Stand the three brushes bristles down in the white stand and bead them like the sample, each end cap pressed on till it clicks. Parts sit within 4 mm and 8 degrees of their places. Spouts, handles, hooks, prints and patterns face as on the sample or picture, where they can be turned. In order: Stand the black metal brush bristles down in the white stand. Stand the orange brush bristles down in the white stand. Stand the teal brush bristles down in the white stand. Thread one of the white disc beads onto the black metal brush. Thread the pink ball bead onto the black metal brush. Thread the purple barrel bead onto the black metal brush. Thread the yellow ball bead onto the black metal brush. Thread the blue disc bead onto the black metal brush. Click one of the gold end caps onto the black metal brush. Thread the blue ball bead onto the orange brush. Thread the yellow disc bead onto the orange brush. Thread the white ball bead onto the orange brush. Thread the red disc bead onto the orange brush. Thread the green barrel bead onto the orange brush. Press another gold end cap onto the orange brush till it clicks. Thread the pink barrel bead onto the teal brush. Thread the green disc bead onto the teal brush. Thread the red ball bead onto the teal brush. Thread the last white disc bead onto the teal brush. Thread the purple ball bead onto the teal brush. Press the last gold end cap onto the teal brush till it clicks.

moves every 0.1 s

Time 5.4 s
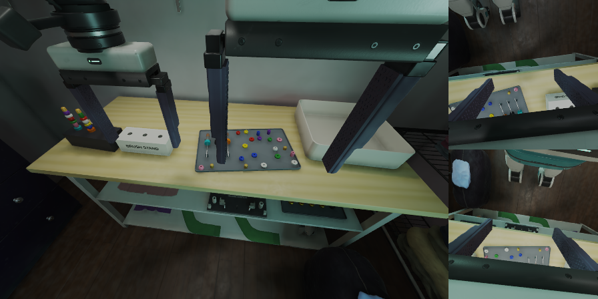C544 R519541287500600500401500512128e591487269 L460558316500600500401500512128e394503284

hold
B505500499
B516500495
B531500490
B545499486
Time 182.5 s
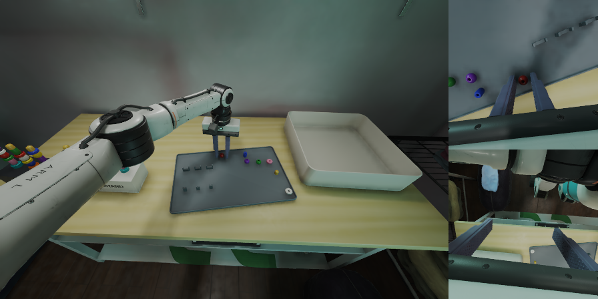C544 R575541255500600500401500512128e633510223 L500625369500600500401500514031e457548308

hold
L500500501500500500470
hold
hold
hold
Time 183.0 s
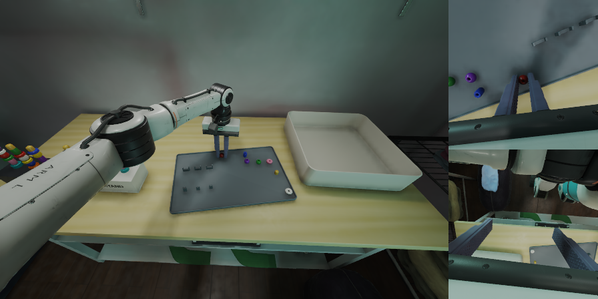C544 R575541255500600500401500512128e633510223 L500625369500600500401500514020e458548308

hold
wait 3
L500491500
L498481499
L490469496
L479463492e459479506
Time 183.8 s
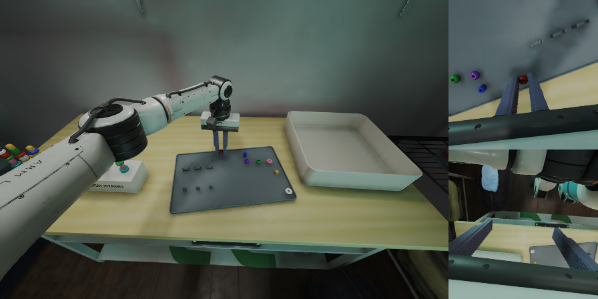C544 R575541255500600500401500512128e633510223 L499617368500600500401500514019e452545309

L466466487e447480504
L457473483e441484499
L453476482
L452477481
L453477481
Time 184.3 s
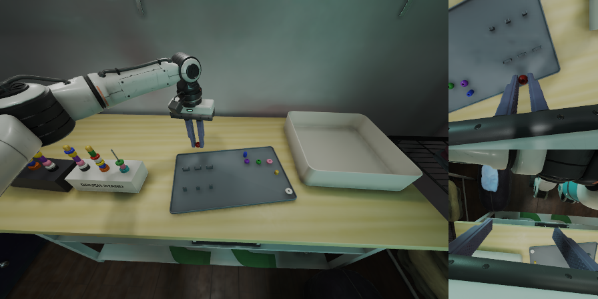C544 R575541255500600500401500512128e633510223 L476601360500600501401500514019e421536308

L453477481
L453477482
L452477482
L452477482e463490477
L453478482e466491476
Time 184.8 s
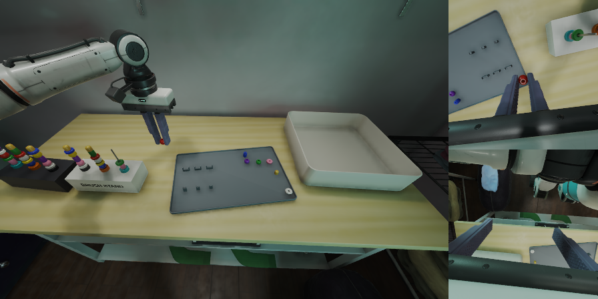C544 R575541255500600500401500512128e633510223 L450589350500600501401500514019e398532297

L453478483e469493475
L453479482e471494473
L453480482
L455483483
L466490487
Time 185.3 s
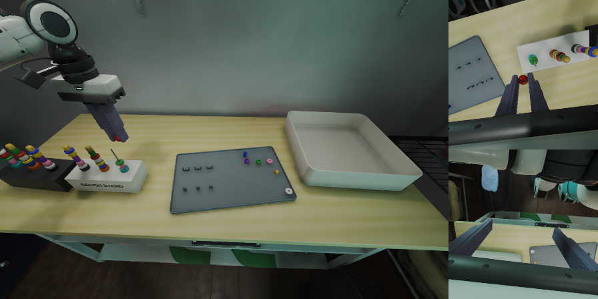C544 R575541255500600500401500512128e633509223 L424577341501600500401501514019e382529282

L478496491
L489499496
hold
hold
hold
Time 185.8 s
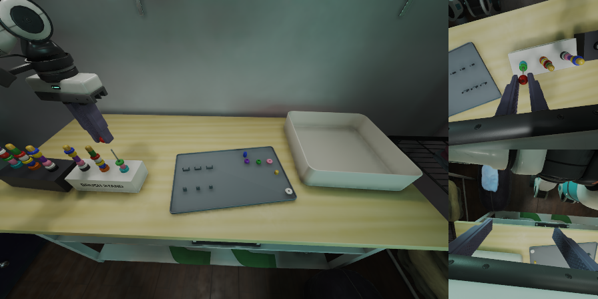C544 R575541255500600500401500512128e633509223 L418576339500600500401500514019e379530278

L500508501
L500515501
L500517500
L500516500
L500516500
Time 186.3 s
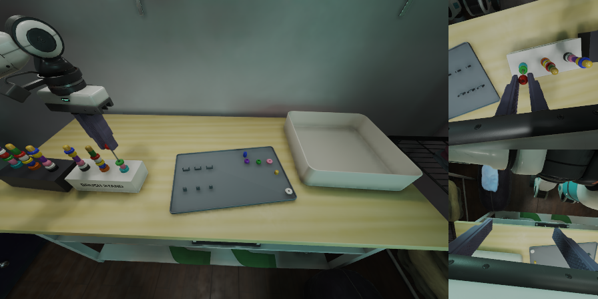C544 R575541255500600500401500512128e633509223 L418584339500600500401500513019e378532278

L500516500
L500523500
L501528500
L500524500
L500516500500500500511e499500498
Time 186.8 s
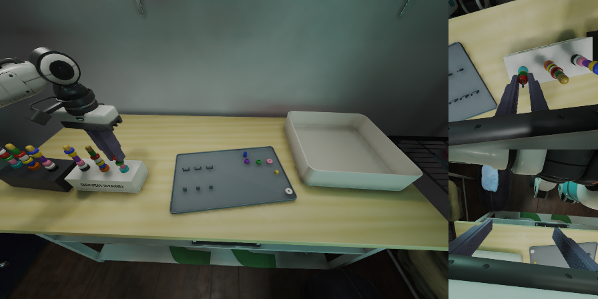C544 R575541255500600500401500512128e633510223 L418596339500600500401500514019e377536277

L500507500e500498500
L500501500
hold
hold
hold
L500491500
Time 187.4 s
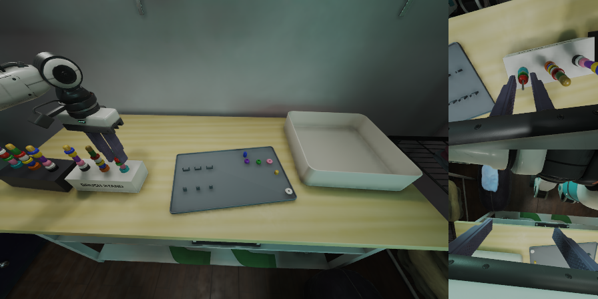C544 R575541255500600500401500512128e633510223 L418597339500600500401500514030e377536277

L500481500
L500466500
L503455500500501500500
L515459499501504500500
L529471498501507499500
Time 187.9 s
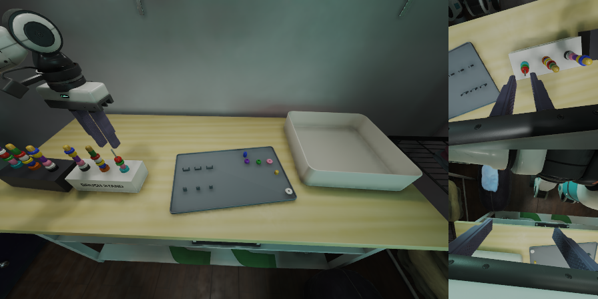C544 R575541255500600500401500512128e633510223 L421579339500600501401500516030e379531279

L542485497501511499500
L551496496501514499500e517493519
L556504495501515498500e519494520
L556507496502515498500
L555510496502515497500
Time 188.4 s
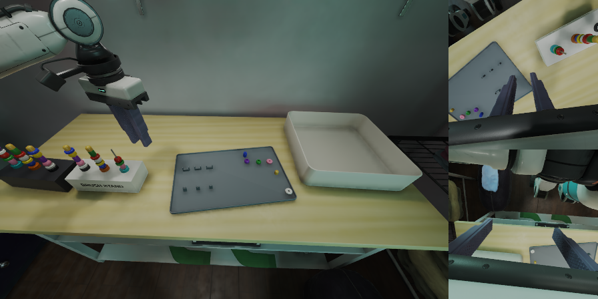C544 R575541255500600500401500512128e633509223 L445576337503600502407502538030e389528289

L554513496501515497500
L553516496501515498500
L552518496502515498500
L552519496502515497500e529503518
L552520496502515497500e530506517
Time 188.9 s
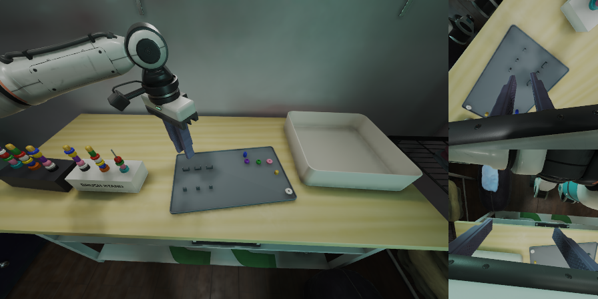C544 R575541255500600500401500512128e633509223 L478586334508600504424504565030e404530301

L551520496502515498500e532508516
L551520496502514498500
L552520496502514498500
L552520495502515497500
L552520496502515497500
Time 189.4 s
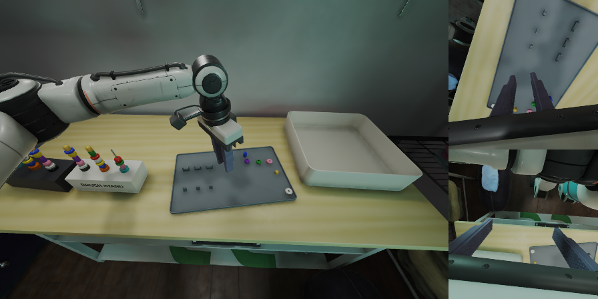C544 R575541255500600500401500512128e633509223 L506597331512599504445504584030e425536309

L551520496502515498500e541509506
L551520495502515498500e541509503
L552519496503515497500e543509501
L552520496502515497500
L551520496502514498500
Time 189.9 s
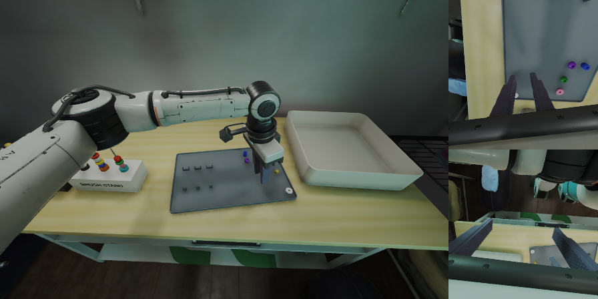C544 R575540255500600500401500512128e633509223 L535607328517599502472502596030e450541310

L550519496502514498500
L547518496502514497500
L536514498502510498500
L523509499502506498500
L511504500501503499500
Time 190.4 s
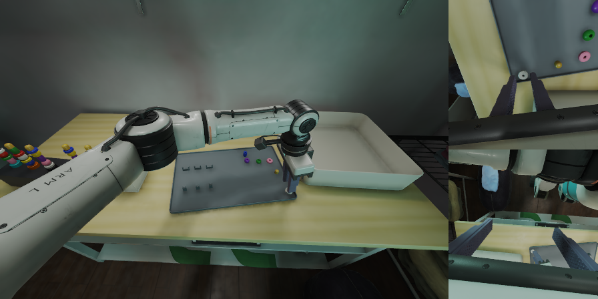C544 R575540255500600500401500512128e632509223 L557616326520598501493500600030e471547304

hold
hold
hold
hold
Re500498495 L499504501
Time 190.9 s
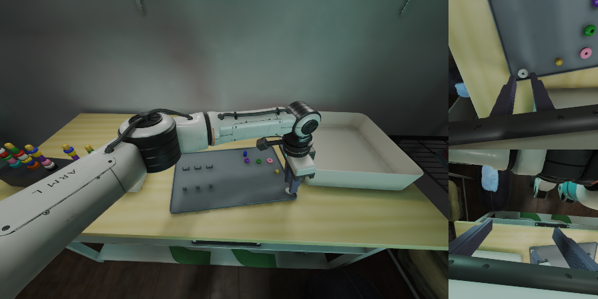C544 R575540255500600500401500512128e633509223 L557616326520598501494500600030e472547303

L499509501
L500513500
L500515500
L500513500
L500509500
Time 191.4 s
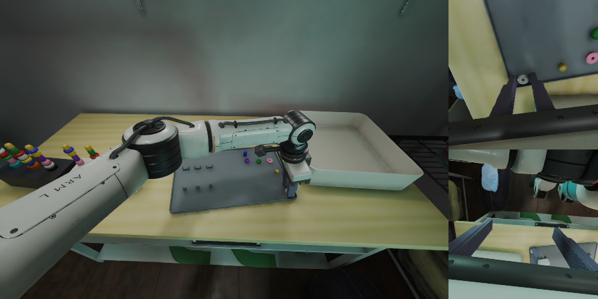C544 R575540255500600500401500512128e632508222 L557623326520598501494500600030e472550303

L500504500
hold
hold
L500500500500500500470
hold
hold
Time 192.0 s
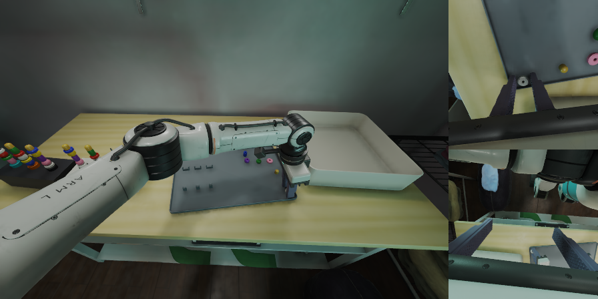C544 R575540255500600500401500512128e632508222 L557624326520598501494500600023e472551303

hold
hold
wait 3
L500491500
L498481500
L488471501500499500500
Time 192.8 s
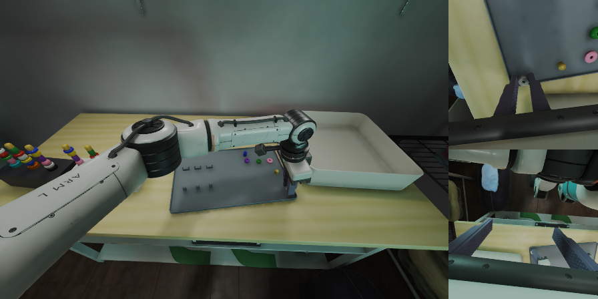C544 R575540255500600500401500512128e632508222 L557620326521598501494500600022e471549303

L475467502500497500500
L460472504500495500500e456485514
L451481504499493500500e448488512
L447485503499493500500e446492508
L446485503499493501500e449493504
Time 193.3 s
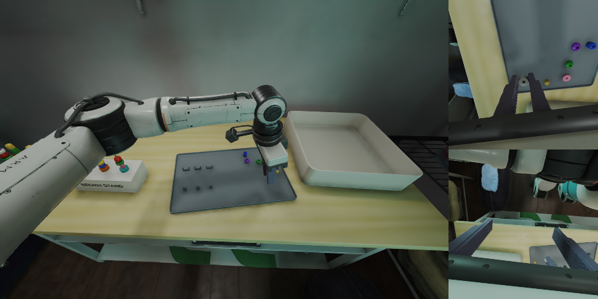C544 R575541255500600500401500512128e633509222 L535607328521598504484499599022e447543310

L446486504499493501500e449491500
L447486504499492501500
L446485504499492501500
L446486504499493501500
L446486504499493501500
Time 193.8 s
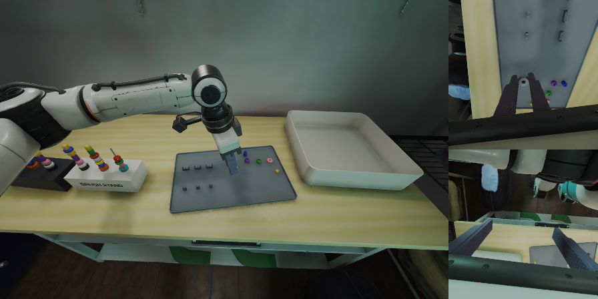C544 R575540255500600500401500512128e632508222 L506598330520598507470500595022e420538307

L447486504499493501500
L447485504500492500500e457493480
L447485504500492500500e458493477
L447485504499493501500e462494476
L447486504499493501500e465495474
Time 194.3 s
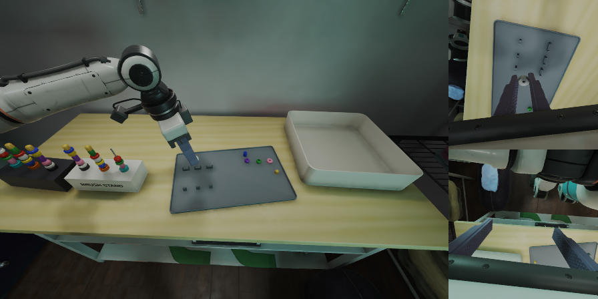C544 R575540255500600500401500512128e633509222 L477590333519598509457500590022e396536296

L447486505500493501500e468495473
L447486504499493501500
L447484504500492500500
L447485504500492500500
L447486504500493501500
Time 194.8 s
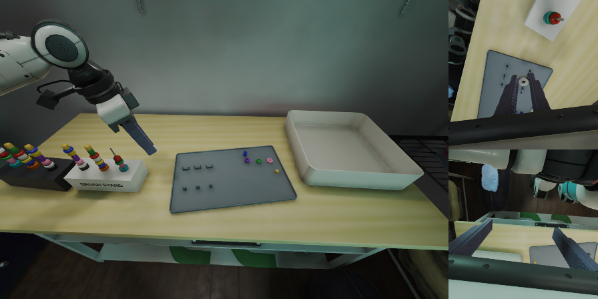C544 R575540255500600500401500512128e632508222 L447581336518598512444500583022e380534280

L447487504499493501500
L447488504500492501500
L450490504500493501500
L462493503500495501500e492498485
L476497502500497501500e495497490
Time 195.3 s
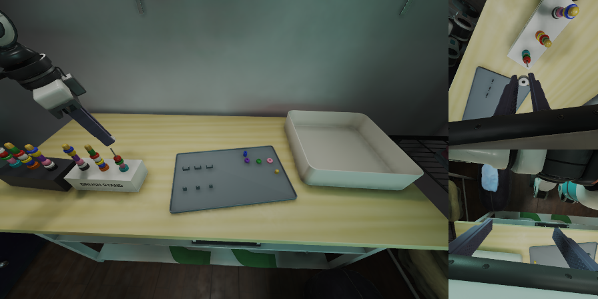C544 R575540255500600500401500512128e632508222 L421575338516598513434500575022e372534269

L489500501500498501500
L496500501500499500500
hold
hold
L501506500
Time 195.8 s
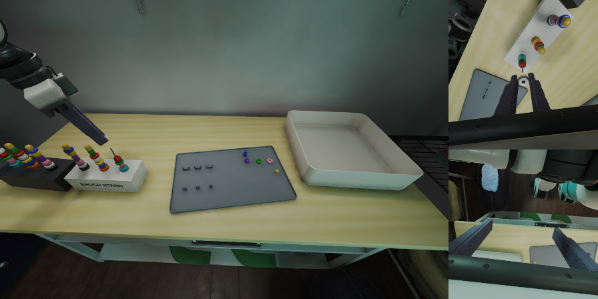C544 R575540255500600500401500512128e632508222 L417575338515598514433500574022e372534267

L501512500
L500516500
L500517500
L500514500
L500512500
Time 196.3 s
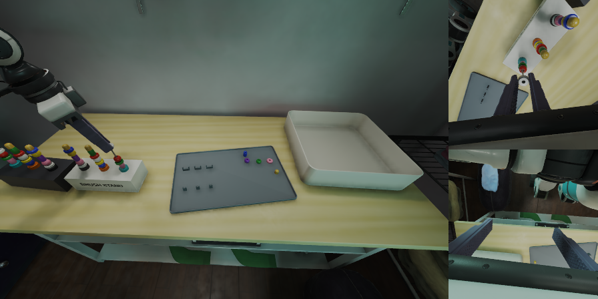C544 R575540255500600500401500512128e632508222 L418582338515598513433500574022e371535266

L500515499
L500519500
L500517500
L500512500500500500512
L500506500
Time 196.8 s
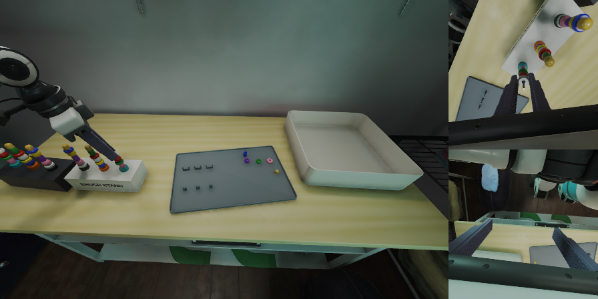C544 R575540255500600500401500512128e632508222 L417591338515598513433500574022e370537265

hold
hold
hold
hold
L501492500
L503482501
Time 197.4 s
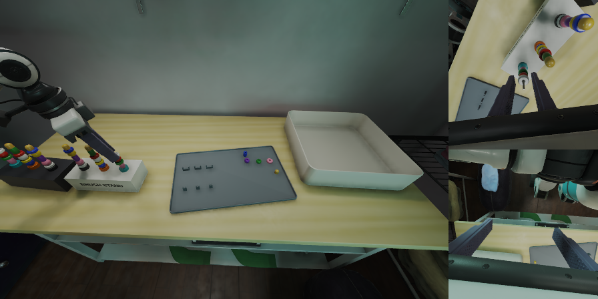C544 R575540255500600500401500512128e632508222 L418590338515598513433500574034e370537265

L513472503
L525469505
L537482508500499500500e514492525
L547501511500498500496e518494529
L550514511500497500500
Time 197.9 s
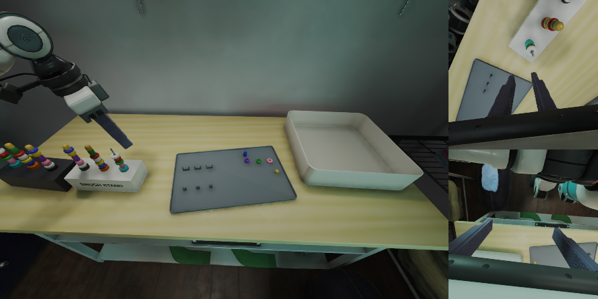C544 R575540255500600500401500512128e632508222 L430580341515598514432500574034e377534276

L550518511
L549519511500498499500
L549519511500497499500
L549519511
L549519510501498500500e533503527
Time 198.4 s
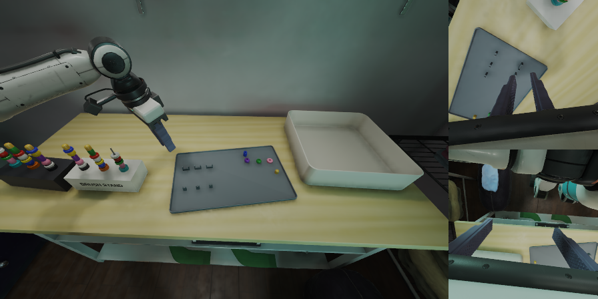C544 R575540255500600500401500512128e632508222 L461591347514598514429500570030e392536293

L549519510501498500500e534504525
L549519511501498499500e537505523
L549519511500498499500
L549519511500498500500
L549519511501498500500
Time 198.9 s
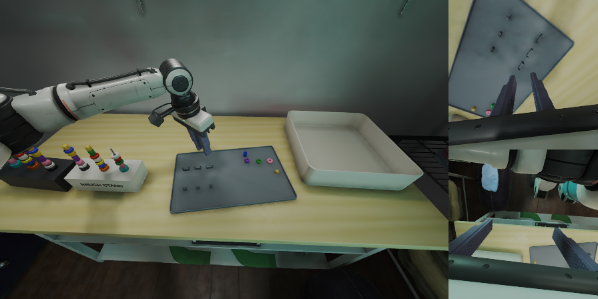C544 R575540255500600500401500512128e632508222 L488601353513598514426500567030e414539305

L549519511501497499500
L548519511
L548519511501498500500
L548519511501498500500e551506503
L545517510501498500500e549505499
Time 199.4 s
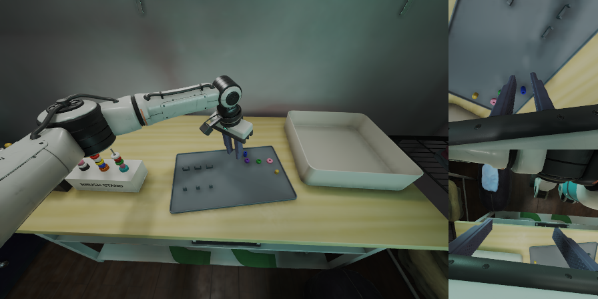C544 R575540255500600500401500512128e632508222 L515612358513598515423500564030e442544310

L534512508e537505496
L521508506501499499500e524504497
L509503504
L502501501
hold
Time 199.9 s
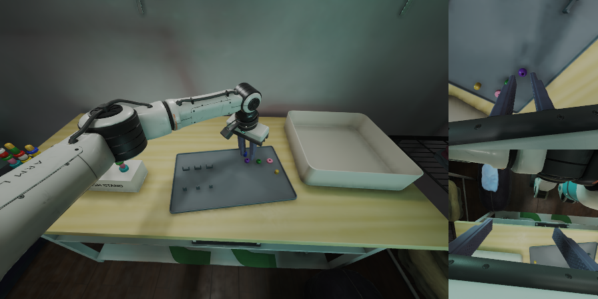C544 R575540255500600500401500512128e632508222 L526616361513598516422500562030e454546309

L500500500
L500501500
L500504500
L500508500
L500513500
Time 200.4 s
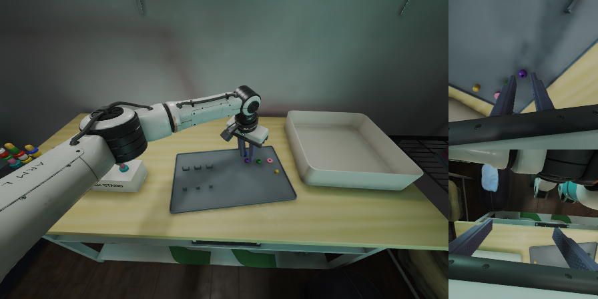C544 R575540255500600500401500512128e632508222 L526619361513598517422500562030e454547309

L500515500
L500513500
L500509500
hold
hold
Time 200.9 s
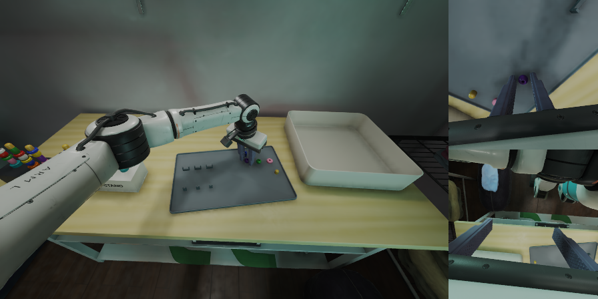C544 R575540255500600500401500512128e632508222 L526624360513598516422500562030e455550308

L500500500500500500470
hold
hold
hold
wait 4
L500492500
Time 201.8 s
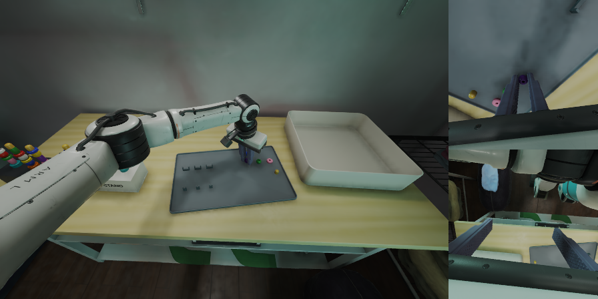C544 R575540255500600500401500512128e632508222 L526624360513598516422500562019e455550308

L498482500
L489471498
L478465495
L465469493e459482504
L456477491
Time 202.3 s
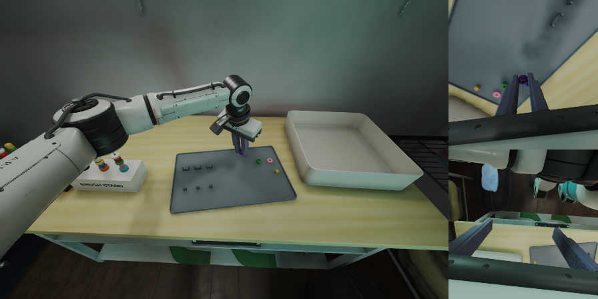C544 R575540255500600500401500512128e632508222 L517609359513598517422500562019e442543310

L451481489
L450482489
L450482489
L450482489e455491487
L450482489e456489483
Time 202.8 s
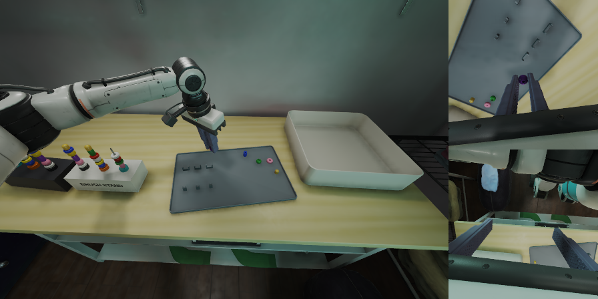C544 R575540255500600500401500512128e632508222 L490599353514598517422500562019e415539306

L450482489
L450482490
L451483490499499501500
L451482490
L451482490
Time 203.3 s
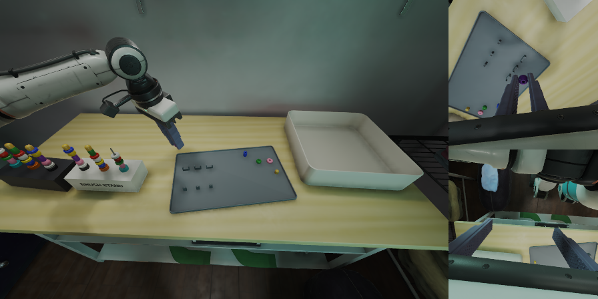C544 R575540255500600500401500512128e632508222 L462589348513598517421500562019e393535294

L451482489
L451482489e472495471
L451482490e473494468
L450484490
L451486490
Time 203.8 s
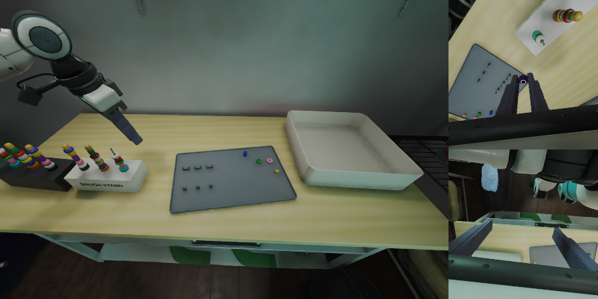C544 R575540255500600500401500512128e632508222 L435579342513598517421500562019e377533277

L454487490
L465492492500499500500
L477497496
L489500498
hold
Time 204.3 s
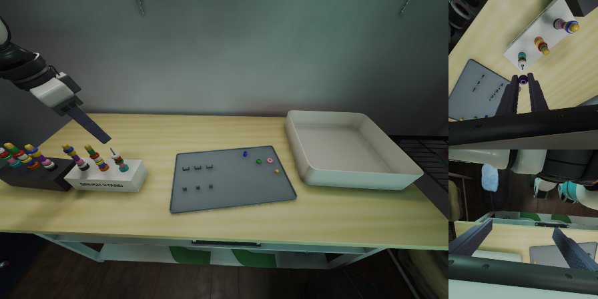C544 R575540255500600500401500512128e632508222 L418575339513598517421500561019e372534267

hold
hold
L500507501
L500515501
L500518500
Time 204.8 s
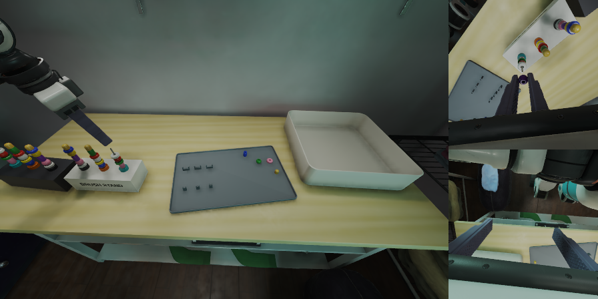C544 R575540255500600500401500512128e632508222 L418578339513598517421500561019e371534267

L501517500
L501515500
L500515500
L499514500
L499513499500500500510
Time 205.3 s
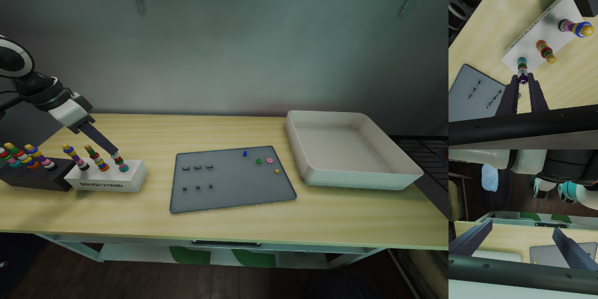C544 R575540255500600500401500512128e632508222 L418587339513598517421500561019e371536265

L500507500
hold
hold
hold
hold
L500492500
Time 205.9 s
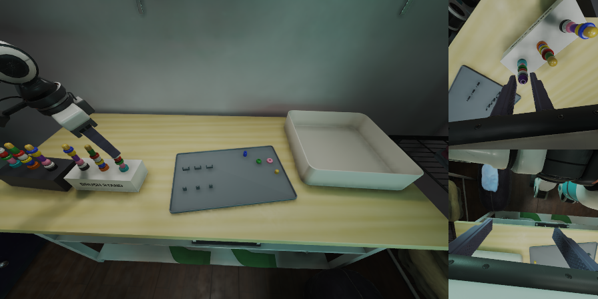C544 R575540255500600500401500512128e632508222 L418588339513598517421500561029e370537265

L502482500
L508471500500501500500
L517467501e507488513
L533484502500502500500
L546505503500504500495
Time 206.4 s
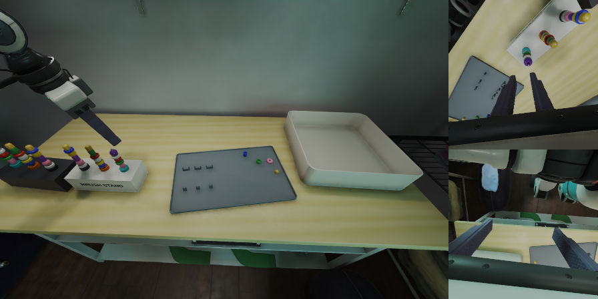C544 R575540255500600500401500512128e632508222 L426577340513598517422500563029e374533271

L552516504500505500500
L553516504500504500500
L552516504500504500500
L553517504500504499500e526500529
L552517504500504499500
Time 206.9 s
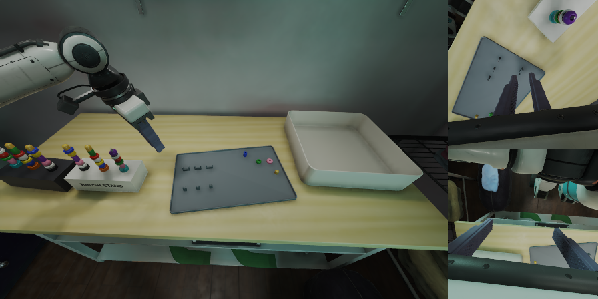C544 R575540255500600500401500512128e632508222 L455586341514598515427500569024e386534288

L552515504500505500500
L552516503500505500500
L552516503501504499500
L552517503501504499500
L552516504500504500500
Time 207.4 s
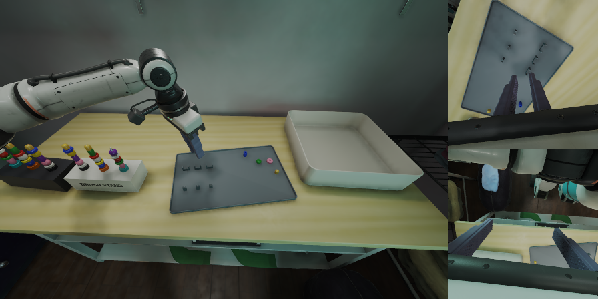C544 R575540255500600500401500512128e632508222 L484594343515598514433500575024e406537302

L552516504500504500500e542504518
L552516504500504499500e543502515
L552516504501504499500
L552515504501505499500
L552516504501505500500
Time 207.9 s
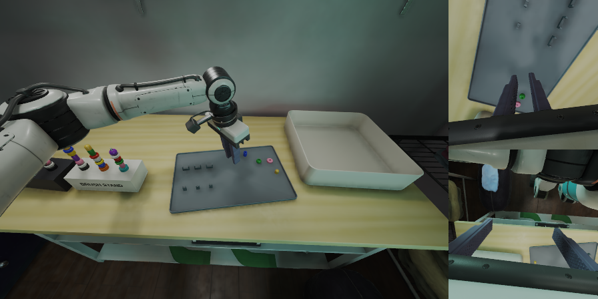C544 R575540255500600500401500512128e632508222 L513603344516598512440500580024e432540310

L552516504501504500500
L552516504501504499500
L552516504500504499500
L551515504500504499500
L548514504501504500500
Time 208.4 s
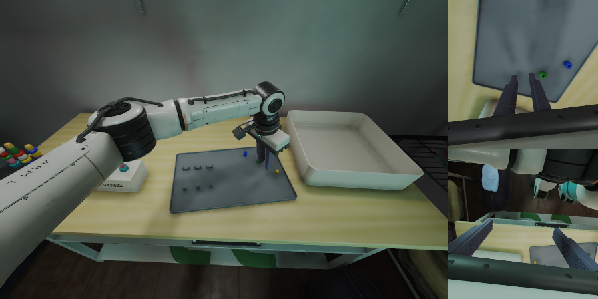C544 R575540255500600500401500512128e632508222 L542612346517598510446501584024e462545307

L536511503501503500500
L523507503501502499500
L510503503
L503501501
hold
